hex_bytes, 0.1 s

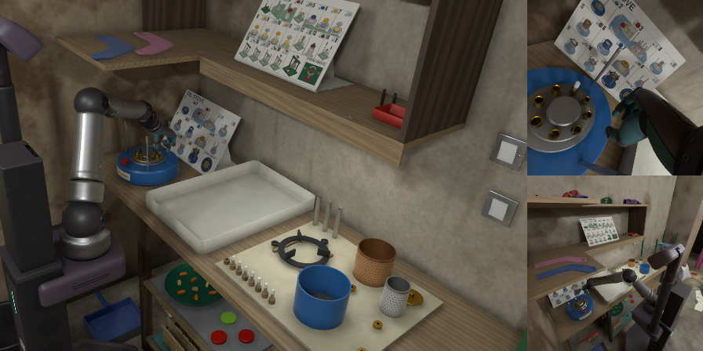R -338 870 1807, 0 100 1, 66 -1 75, 12, tips 15 28 124, 15 66 125, 7 43 74, -10 40 65, -21 39 59. Base. Camera 1008, 4 46 88, 100 -9 0

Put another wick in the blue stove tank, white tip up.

6E179E80D7FD8027EFE16800800800800800800800800800800800800800800800800800800
